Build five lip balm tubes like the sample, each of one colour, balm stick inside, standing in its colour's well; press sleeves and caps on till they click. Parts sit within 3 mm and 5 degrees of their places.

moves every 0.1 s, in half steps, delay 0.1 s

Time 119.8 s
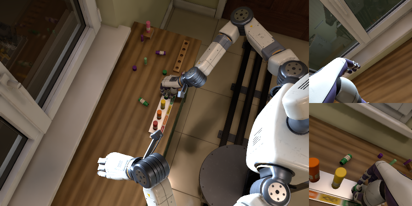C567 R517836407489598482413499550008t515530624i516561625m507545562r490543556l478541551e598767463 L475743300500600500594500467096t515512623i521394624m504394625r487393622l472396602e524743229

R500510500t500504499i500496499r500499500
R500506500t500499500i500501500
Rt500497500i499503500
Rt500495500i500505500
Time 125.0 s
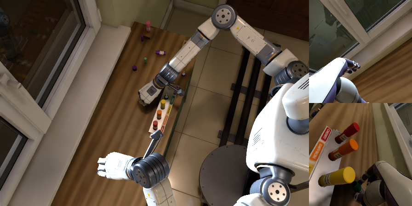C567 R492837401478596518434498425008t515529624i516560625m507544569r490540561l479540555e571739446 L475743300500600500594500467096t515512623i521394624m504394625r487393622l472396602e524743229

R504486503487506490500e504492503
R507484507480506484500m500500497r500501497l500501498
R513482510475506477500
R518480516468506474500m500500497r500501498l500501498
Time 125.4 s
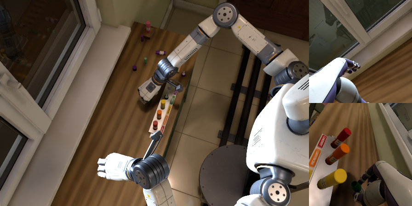C567 R494834401486599509431496428008t515529624i516560625m507544567r490541559l479540553e573740448 L475743299500600500594500467096t515512623i521394624m504394625r487393622l472396602e524742229

R520476512464508470500
R524478513457508465500i501492497m500501498r500501498l500501499
R524476513455508464500m500501498
R524480515455510462500t502510497i502490497r499501499
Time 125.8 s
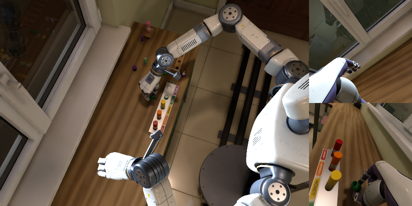C567 R499830403506599484426494432008t515529624i516560625m507544564r490542557l478541551e582753455 L475743300500600500594500467096t515512623i521394624m504394625r487393622l472396602e524742229

R524480515455510462500t502511497r499502499
R526482513453510462500t501509498i501492498
R526484513455510464500t501509498i501490497e512552498
R528486514455510462500t501511497i502488496e514560496
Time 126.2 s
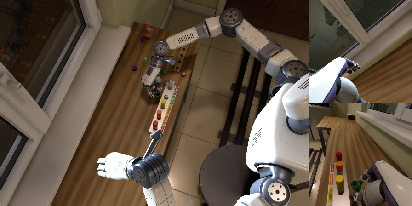C567 R505825404530582451420494441008t516529624i516560626m507545563r490543556l478542551e585764456 L475743300500600500594500467096t515512623i521394624m504394625r487393622l472396602e524742229

R532486516455510462500t501514496i502486495e518564496
R534486516455510464500t501512496i502488496e522562495
R536490513461508467500t501514496i502487496e522558495
R534496512468506472500t501516495i502485494e524550495
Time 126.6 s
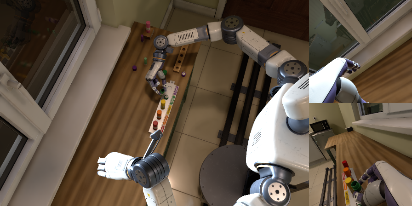C567 R512821407543556429415497447008t516530624i516560625m507545563r490543556l478542551e589775456 L475743300500600500594500467096t515512623i521394624m504394625r487393622l472396602e524742229

R527504509477504481500t502518494i503482493e520540495
R519510506484504488500t501514496i502486495e514528496
R510510503t501508498i501492498e508516497
hold
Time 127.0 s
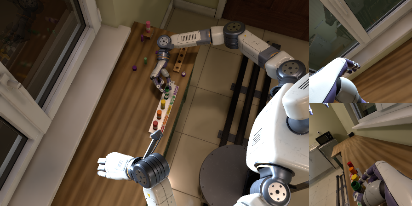C567 R516822408545542422414500450008t515530624i516560625m507545563r490543556l478542551e592781455 L475743300500600500594500467096t515512623i521394624m504394625r487393622l472396602e524742229

hold
hold
R498512498502500502500
R498526496504500503500e499522490
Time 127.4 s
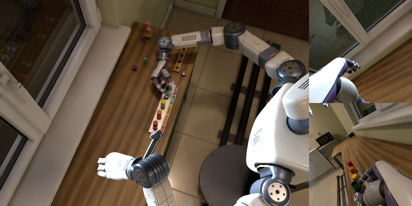C567 R516822408545543422414500450008t516530624i515560626m507545563r490543556l478542551e592781455 L475743300500600500594500467096t515512623i521394624m504394625r487393622l472396602e524742229

R498536496
R500536498
R500526500
R500520500
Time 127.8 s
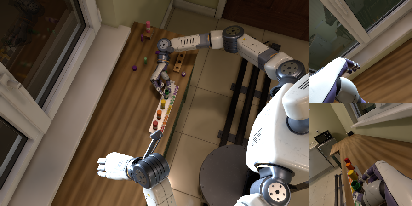C567 R516829407545545422414500450008t516530624i515560626m507545563r490543556l478542551e592786452 L475743300500600500594500467096t515512623i521394624m504394625r487393622l472396602e524743229

R500512500
R500510500t500506499i501493498
R500506500t500502499i500498499
R500506500t500499500i500501500
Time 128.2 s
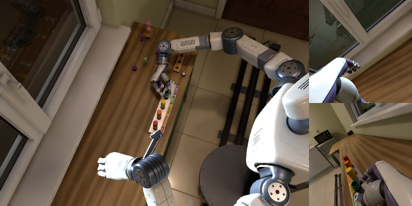C567 R516831407545545423414499450008t515529624i515560626m507545563r490543556l478542551e591787452 L475743300500600500594500467096t515512623i521394624m504394625r487393622l472396602e524743229

Rt500497500i499503500
Rt500495500i499505500
Rt500493500i500510500m500499505r500498504l500498504
Rt500497500i500507500m500499504r500499503l500499503
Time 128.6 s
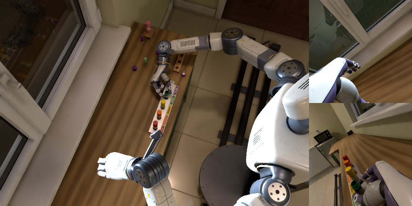C567 R516831407545545423414500450016t515524624i515566626m507544564r490543557l478541552e591787451 L475743300500600500594500467096t515512623i521394624m504394625r487393622l472396602e524743229

Rm500499508r500498506l501498506
R502496500506502503500t500495500i500506499m500500506l501499504
R506488497519508506500m499500506r500500504l500500503
R510482497532514510500i500504500r500500502l500500502
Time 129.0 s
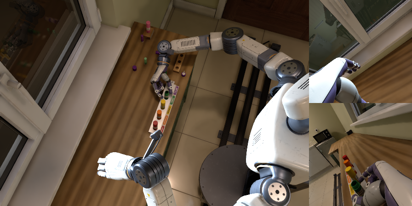C567 R516831407544547423413500450022t515521624i515573625m507543571r490541562l478539557e592787452 L475743300500600500594500467096t515512623i521394624m504394625r487393622l472396602e524743229

R515480494542520515500r500500502
R519480489547522518500m500500501
R520484485547522518500r500500502l501500501
R518488484547522518500
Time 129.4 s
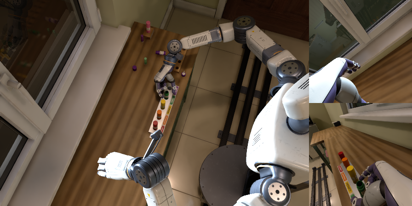C567 R518828406529570435407504462027t515518624i515576625m506543574r490541564l478539559e603779461 L475743300500600500594500467096t515512623i521394624m504394625r487393622l472396602e524743229

R518492484549522518500r500499501e530436526
R516494482544520516500
R516496480542518515500
R510504485530514512500
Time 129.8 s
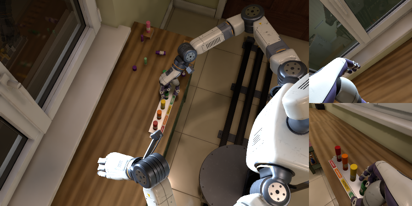C567 R521828403511591460402502478027t515518624i515576626m506543574r490540566l479539559e610765467 L475743300500600500594500467096t515512623i521394624m504394625r487393622l472396602e524743229

R505512493517508508500
R502520500
R500524502
R500524502
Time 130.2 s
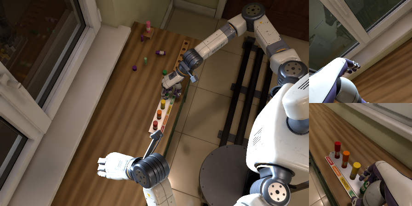C567 R521830402505594466402499482027t515518624i515576626m506543574r490540566l479539559e610765467 L475743300500600500594500467096t515512623i521394624m504394625r487393622l472396602e524743229

R504530501
R506534501
R506534501
R506534503m501500503
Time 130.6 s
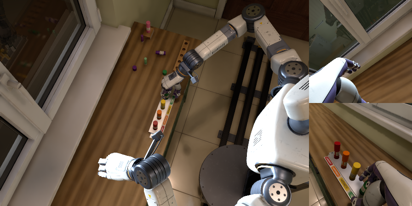C567 R521831402503594467402497481027t515518624i515576626m506543572r490540566l479539559e610766467 L475742299500600500594500467096t515512623i521394624m504394625r487393622l472396602e524743229

hold
R508526503
R508512501m500500504
R504492501
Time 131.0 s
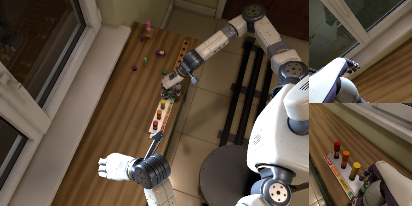C567 R521830402503595467402496481027t515518624i515576625m507543573r490540566l479539559e610766467 L476743299500600500594500467096t515512623i521394624m504394625r487393622l472396602e524743229

R502468502
R500456500
Rm500500499
R500488498
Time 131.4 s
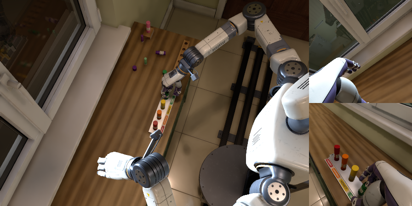C567 R522825403506594467402500482027t515518624i515576625m506543576r490540566l479539559e611764467 L475743300500600500594500467096t515512623i521394624m504394625r487393622l472396602e524743229

hold
Rm500500499
hold
R502500500
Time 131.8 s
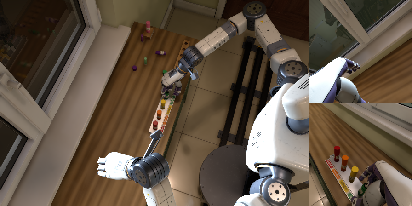C567 R522824403506594467402500482027t515518624i515576625m506543575r490540566l479539559e611764467 L475743300500600500594500467096t515512623i521394624m504394625r487393622l472396602e524743229

R497492506t500503500i500497500e500490502
R490482519502500500500t500509499i501491498m500500498r500500499l500500499e502484504
R475474542506500501500t500503500i500496500m500500499r501500500l501500500e498482502
R462480567510500503500t501510498i501490498m500500498r500500498l500500499e496488501
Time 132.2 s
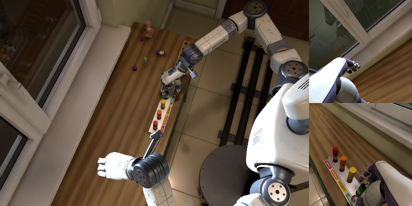C567 R520821406506595468402500482018t515523624i516569625m506543573r490540565l479539559e611761468 L475743300500600500594500467096t515512623i521394624m504394625r487393622l472396602e524743229

R449488587515500504500t500499501i500501501m500500501r500500501l500500501e486488498
R444498598519500504500t500507499i500494499m500500499r500500499l500500499
R444502598521500503500t499499501i499500501m500500501r500500501l500500501
R444506600523502503500t499498501i499502501m500500501r500500501
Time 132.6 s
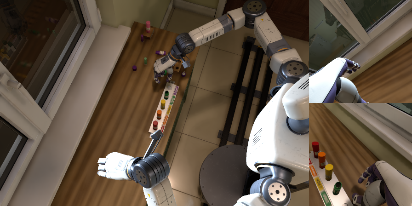C567 R511820422504597477402500481013t516527624i516566625m507543573r490540565l479539559e609760467 L475743300500600500594500467096t515512623i521394624m504394625r487393622l472396602e524743229

R442508600523502505500
R444512598523500503500i500503500
R446512596521500503500
R447512592519500504500
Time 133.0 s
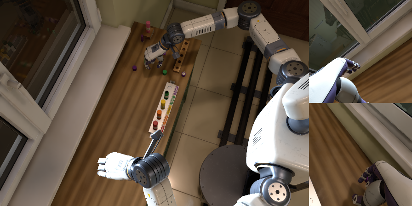C567 R500822441502600491402501482017t515524625i515569626m507543574r490540566l478539560e603760466 L475743300500600500594500467096t515512623i521394624m504394625r487393622l472396602e524743229

R454512581515500504500
R466512561510500503500e466504486
R479508539
hold
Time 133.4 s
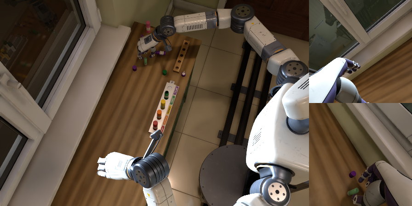C567 R492824456501600499402500482018t515524625i515570625m507543574r490540566l478539560e596762463 L475743300500600500594500467096t515512623i521394624m504394625r487393622l472396602e524743229

hold
hold
hold
R500514500
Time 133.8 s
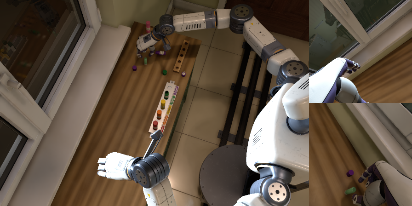C567 R491824457500600500402500482018t515524625i515570625m507543574r490540566l478539560e595762462 L475743300500600500594500467096t515512623i521394624m504394625r487393622l472396602e524742229

R498528502t500507500i499496500
R498536500
R500532500t500507500i500495500
R500522500t500506500i501495500
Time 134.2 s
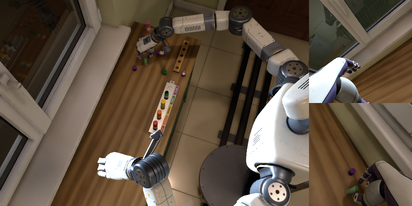C567 R491829457500600500402500482011t515529625i515567625m507543574r490540566l478539560e594764461 L475743300500600500594500467096t515512623i521394624m504394625r487393622l472396602e524742229

R500512502t500505500i501495500
R500504500t500505500i500495500
Rt500506500i500495500
Rt500502499i500499499
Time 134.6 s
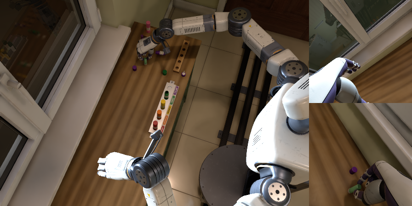C567 R491832457500600500402500482003t515535625i515562626m507543574r490540566l478539560e594766461 L475743300500600500594500467096t515512623i521394624m504394625r487393622l472396602e524742229

Rt501507498i501494498m500500499r500500499l501500499
Rt501512495i502489496m500500497r500500497l501500497
R501492496t501515494i502486495
R506474485t501514495m500500497r500500497l501500497
